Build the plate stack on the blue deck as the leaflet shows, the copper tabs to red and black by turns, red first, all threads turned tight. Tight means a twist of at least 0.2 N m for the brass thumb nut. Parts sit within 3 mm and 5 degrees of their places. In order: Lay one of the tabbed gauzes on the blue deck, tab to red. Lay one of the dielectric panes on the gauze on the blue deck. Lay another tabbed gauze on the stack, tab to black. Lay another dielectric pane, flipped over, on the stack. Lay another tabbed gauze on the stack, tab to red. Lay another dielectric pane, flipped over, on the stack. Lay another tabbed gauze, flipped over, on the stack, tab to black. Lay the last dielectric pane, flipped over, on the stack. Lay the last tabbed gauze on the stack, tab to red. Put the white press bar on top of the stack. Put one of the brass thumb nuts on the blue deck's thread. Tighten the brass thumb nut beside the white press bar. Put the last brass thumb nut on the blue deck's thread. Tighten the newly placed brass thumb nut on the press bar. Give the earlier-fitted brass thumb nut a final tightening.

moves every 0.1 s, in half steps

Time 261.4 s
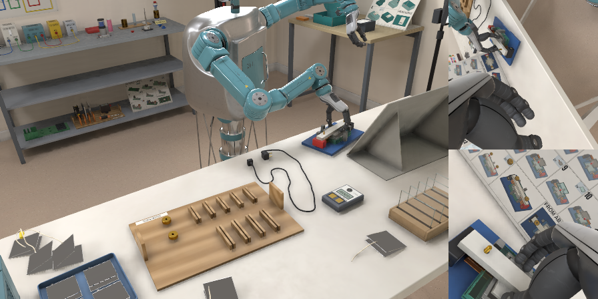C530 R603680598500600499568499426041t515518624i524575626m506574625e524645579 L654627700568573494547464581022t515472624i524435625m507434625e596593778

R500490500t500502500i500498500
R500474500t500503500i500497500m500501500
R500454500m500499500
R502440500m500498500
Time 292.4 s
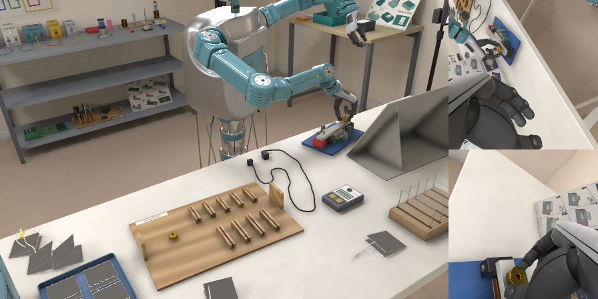C530 R613677607500600499600500497012t516528624i515565625m507545570e526628570 L654627700568573494547464581022t515472624i524435625m507434625e596592778

Rt502496500i499504500
R500500500t498497500i501503500
Rt491499500i507501500
Rt485503500i513497500
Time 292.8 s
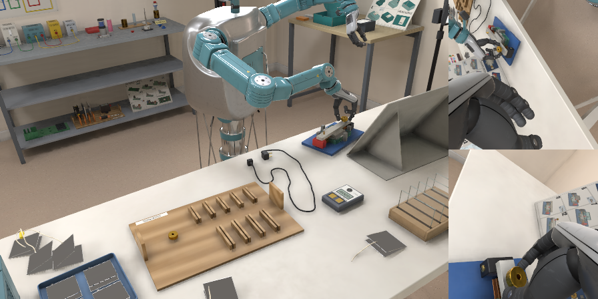C530 R613677607500600499600500497017t514525624i517569625m507545570e526628570 L654627700568573494547464581022t515472624i524435625m507434625e596592778

Rt485507500i515493500
Rt491508500i510492500
Rt499509499i502492499
Rt505510499i495490498
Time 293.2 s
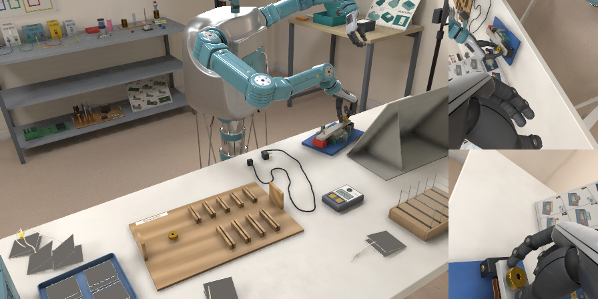C530 R613677607500600499600500497007t500531625i532562626m507545570e526628570 L654627700568573494547464581022t515472624i524435625m507434625e596592778

Rt508510499i494490498
Rt508505500i495493498
Ri495494498
Rt509505499i494494497
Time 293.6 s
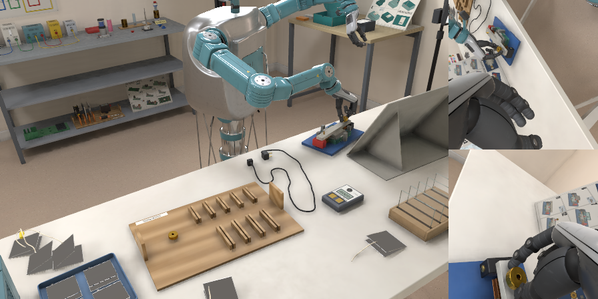C530 R613677607500600500600500497004t503534625i528560626m507545570e526628570 L654627700568573494547464581022t515472624i524435625m507434625e596592778

Rt510505498i494494497
Rt510506498i493494497
Rt511507498i493493497
Rt511508497i494492497
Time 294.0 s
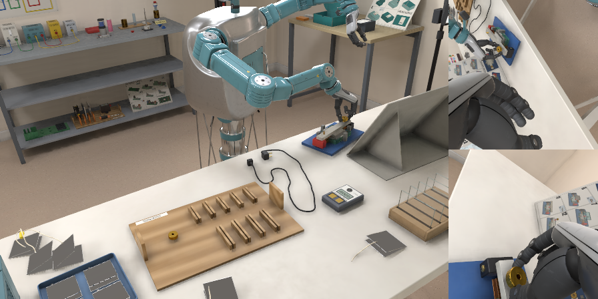C530 R613677607500600499600500497009t508530625i522564626m507545570e526628570 L654627700568573494547464581022t515472624i524435625m507434625e596592778

Ri495491497
Rt508510497
Rt503499500i498501500
Rt502496500i499504500
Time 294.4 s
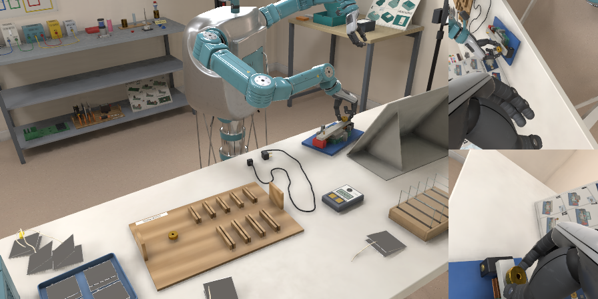C530 R613677607500600499600500497012t517528624i515565625m507545570e526628570 L654627700568573494547464581022t515472624i524435625m507434625e596592778

Rt500496500i500504500
Rt494498500i505502500
Rt487501500i511499500
Rt484506500i515495500
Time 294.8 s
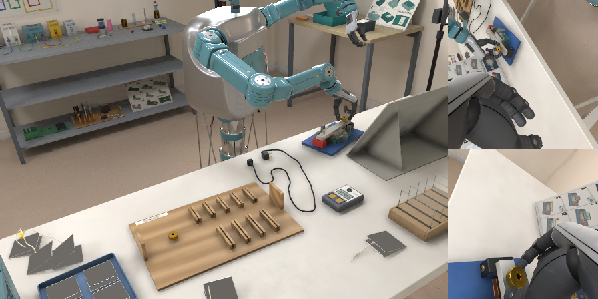C530 R613677607500600499600500497017t514525625i518569625m507545570e526628570 L654627700568573494547464581022t515472624i524435625m507434625e596592778

Rt488508500i512493500
Rt495509499i505492499
Rt503510499i498491498
Rt507510499i494490498
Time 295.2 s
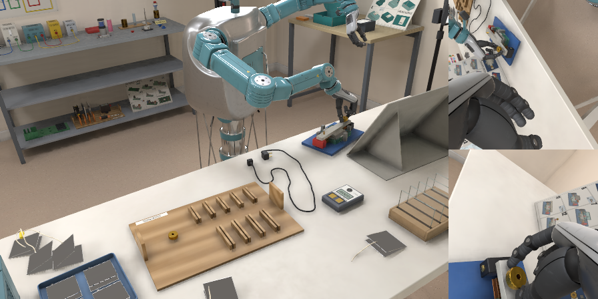C530 R613677607500600499600500497003t501534624i531560625m507545570e526628570 L654627700568573494547464581022t515472624i524435625m507434625e596592778

Rt509506500
Ri495493498
Rt509505499i495494497
Rt509505498i494494497
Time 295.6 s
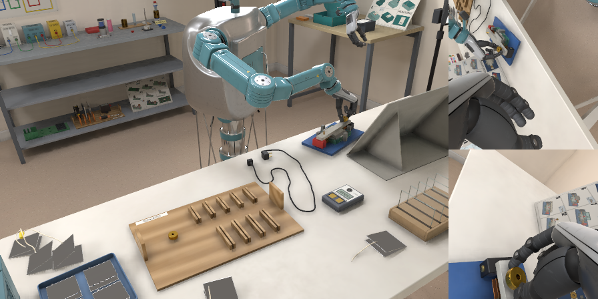C530 R613677607500600500600500497004t503534625i528560626m507545570e526628570 L654627700568573494547464581022t515472624i524435625m507434625e596592778

Rt510505498i493494497
Rt511506498i493493498
Rt511507498i493492498
Rt510509497i494491497
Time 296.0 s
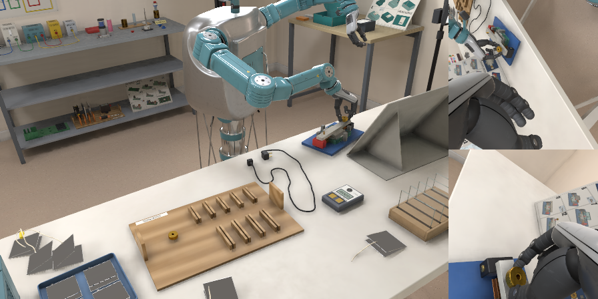C530 R613677607500600499600500497010t511529625i520564626m507545570e526628570 L654627700568573494547464581022t515472624i524435625m507434625e596592778

Rt509510497
Rt504500499i498500499
Rt502497500i499503500
Rt501496500i499504500
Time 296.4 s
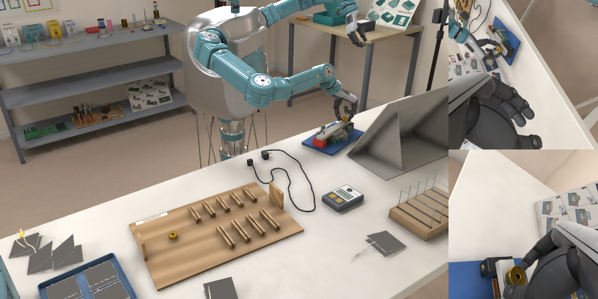C530 R613677607500600499600500497013t517527624i515566625m507545570e526628570 L654627700568573494547464581022t515472624i524435625m507434625e596592778

Rt497497500i502503500
Rt490500500i509500500
Rt485504500i515496500
Rt485507500i515493500
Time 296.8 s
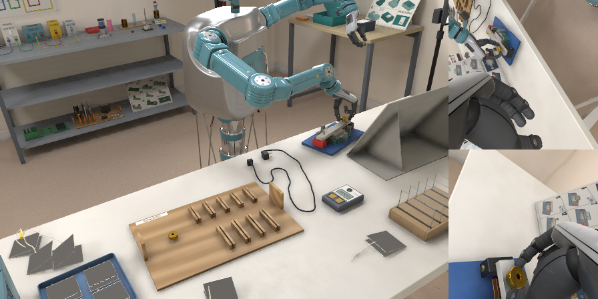C530 R613677607500600499600500497015t508526625i524567626m507545570e526628570 L654627700568573494547464581022t515472624i524435625m507434625e596592778

Rt492508499i508493499
Rt500509499i500492498
Rt506510499i494490498
Rt507509499i494490498
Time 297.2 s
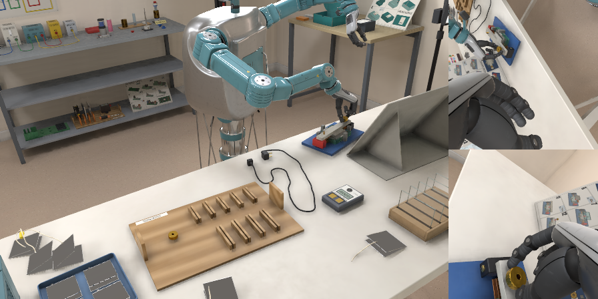C530 R613677607500600499600500497003t501534624i531560624m507545570e526628570 L654627700568573494547464581022t515472624i524435625m507434625e596592778

Rt508505500i495493499
Ri495494498
Rt509504499i494494497
Rt510505498i494494497
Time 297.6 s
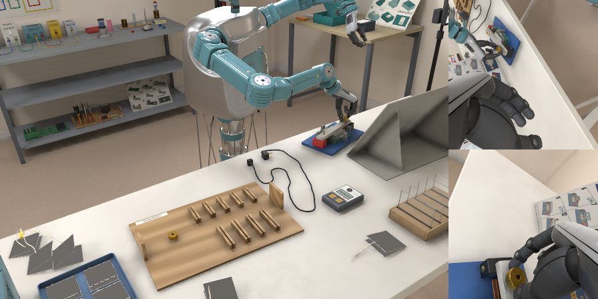C530 R613677607500600500600500497005t504533624i527561626m507545570e526628570 L654627700568573494547464581022t515472624i524435625m507434625e596592778

Rt511506498i493494497
Rt511507498i493493497
Rt511508497i494492497
Rt509509497i496491497
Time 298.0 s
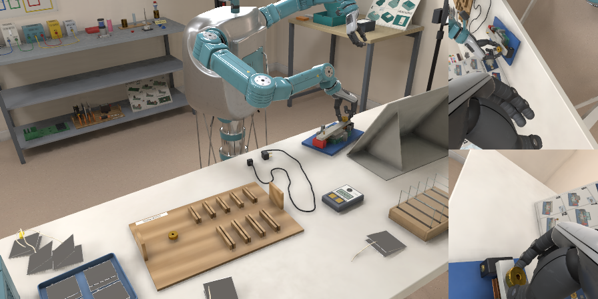C530 R613677607500600499600500497010t511529625i519564625m507545570e526628570 L654627700568573494547464581022t515472624i524435625m507434625e596592778

Rt507510497
Rt503498500i498502500
Rt502496500i499505500
Rt499496500i500504500
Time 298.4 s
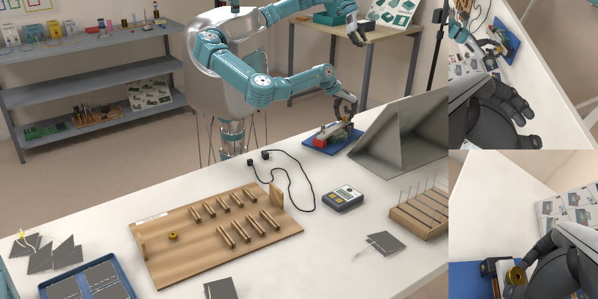C530 R613677607500600499600500497013t517527624i515566625m507545570e526628570 L654627700568573494547464581022t515472624i524435625m507434625e596592778

Rt493498500i506502500
Rt486502500i512498500
Rt484507500i515494500
Rt489508500i511492500
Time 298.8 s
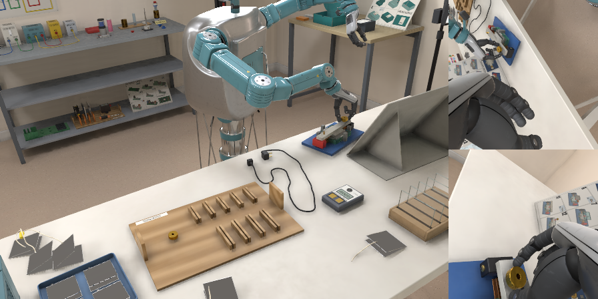C530 R613677607500600499600500497014t504527625i526567625m507545570e526628570 L654627700568573494547464581022t515472624i524435625m507434625e596592778

Rt497509499i503492499
Rt505510499i497490498
Rt507510499i494490498
Rt508506500i495493498
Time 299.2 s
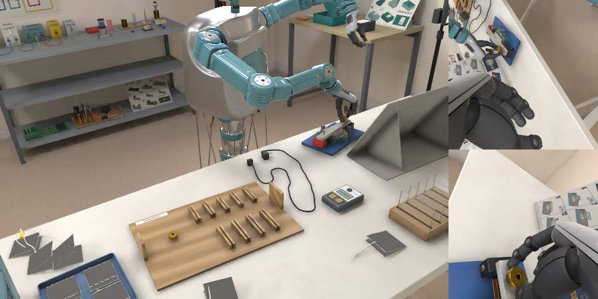C530 R613677607500600499600500497002t502535624i530559625m507545570e526628570 L654627700568573494547464581022t515472624i524435625m507434625e596592778

Rt508505500
Rt509505499i495494497
Rt510505498i494494497
Rt511505498i493494497
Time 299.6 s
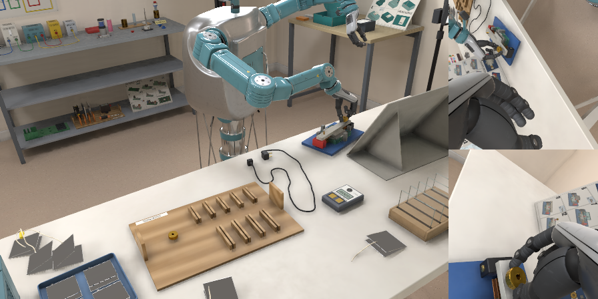C530 R613677607500600499600500497005t504533624i527561625m507545570e526628570 L654627700568573494547464581022t515472624i524435625m507434625e596592778

Rt511506498i493493498
Rt511507498i493492498
Rt509509497i494491497
Rt508510497i497491497
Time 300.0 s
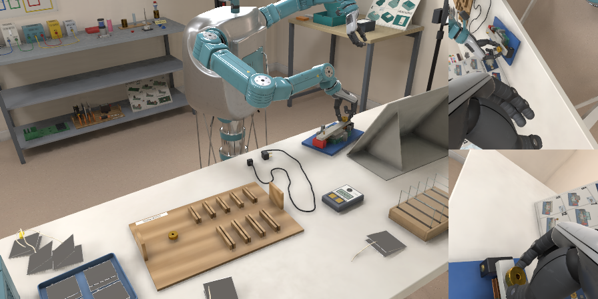C530 R613677607500600499600500497011t514529625i517565626m507545570e526628570 L654627700568573494547464581022t515472624i524435625m507434625e596592778

Rt504500500i498501500
Rt502497500i499504500
Rt501496500i499504500
R500502500t496497499i503502499
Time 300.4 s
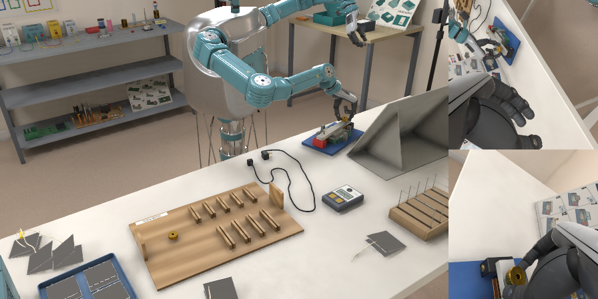C530 R613677607500600499600500497015t517526625i515568626m507545570e526628570 L654627700568573494547464581022t515472624i524435625m507434625e596592778

Rt489500500i510499500
Rt484505500i515495500
Rt486507500i514493500
Rt493509499i506492499
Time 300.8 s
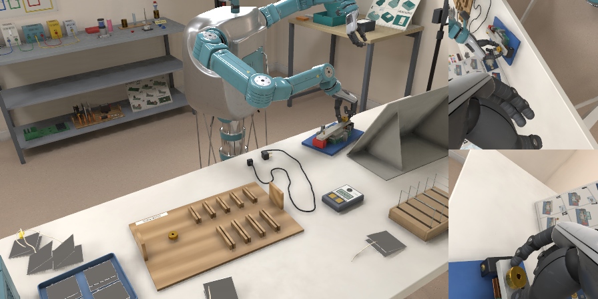C530 R613677607500600499600500497013t504527625i527566626m507545570e526628570 L654627700568573494547464581022t515472624i524435625m507434625e596592778

Rt502510499i499491498
Rt507510499i494490498
Rt508506500
Rt508505500i495493498
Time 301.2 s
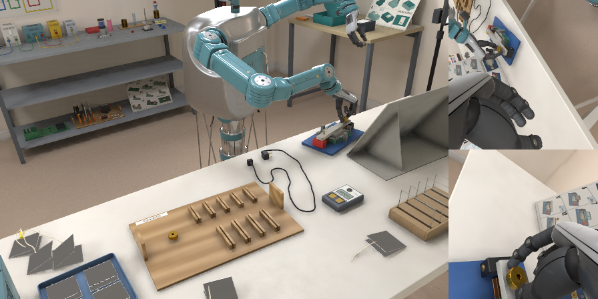C530 R613677607500600500600500497002t502535624i529559625m507545570e526628570 L654627700568573494547464581022t515472624i524435625m507434625e596592778

Ri495494498
Rt509505499i494494497
Rt510505498i493494497
Rt511505498i492493497
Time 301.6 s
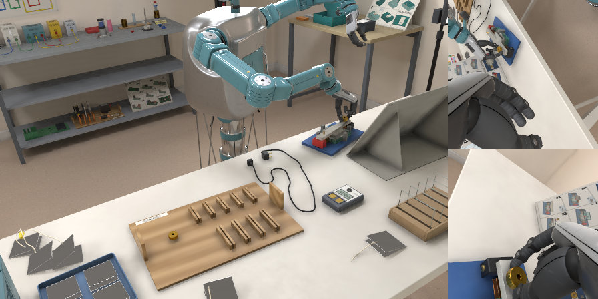C530 R613677607500600500600500497006t505533625i526562626m507545570e526628570 L654627700568573494547464581022t515472624i524435625m507434625e596592778

Rt511506497i493493497
Rt510508497i494491497
Rt509509497
Rt504500500i497500500
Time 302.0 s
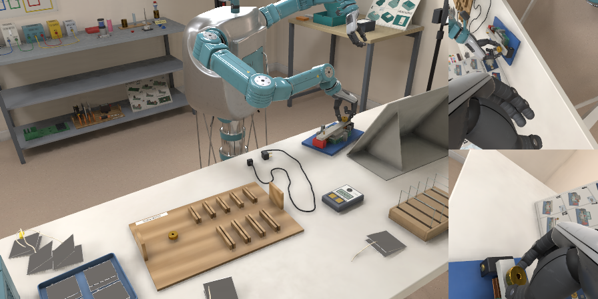C530 R613677607500600499600500497011t515529624i516565625m507545570e526628570 L654627700568573494547464581022t515472624i524435625m507434625e596592778

Rt503498500i499502500
Rt502496500i499504500
Rt498497500i501503500
Rt491499500i507501500
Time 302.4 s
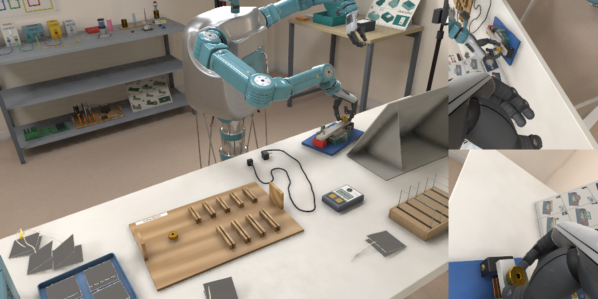C530 R612677607500600499600500497016t517525624i515568625m507545570e526628570 L654627700568573494547464581022t515472624i524435625m507434625e596592778

Rt485503500i513497500
Rt484507500i515493500
Rt490508500i509492500
Rt499509500i502492499
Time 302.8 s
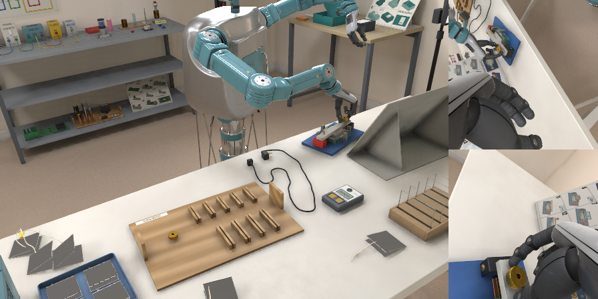C530 R613677607500600499600500497009t500530625i531563626m507545570e526628570 L654627700568573494547464581022t515472624i524435625m507434625e596592778

Rt506510499i496490498
Rt508510498i494490497
Rt508505499i495493498
Ri495494498
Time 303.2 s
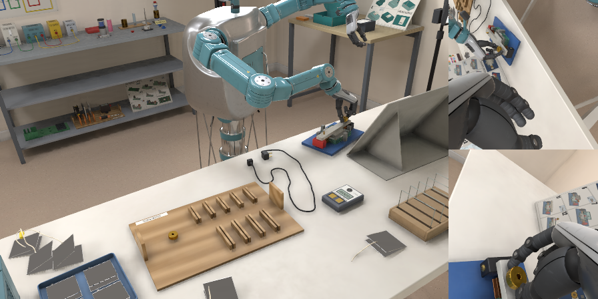C530 R613677607500600500600500497002t502535624i529560626m507545570e526628570 L654627700568573494547464581022t515472624i524435625m507434625e596592778

Rt509504499i494494497
Rt510505499i494494497
Rt511505498i493494497
Rt511506498i493493497
